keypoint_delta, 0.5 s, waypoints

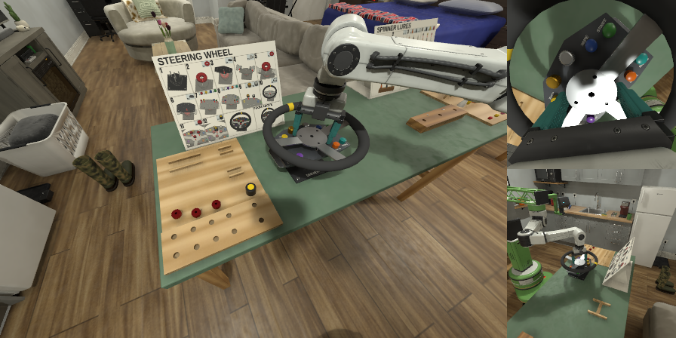R 174 325 392, 0 100 0, 92 -1 -38, 89. Base. Camera 446, 0 78 63, 100 0 0

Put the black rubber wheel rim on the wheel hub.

R500505500509499495489499503 B500500500
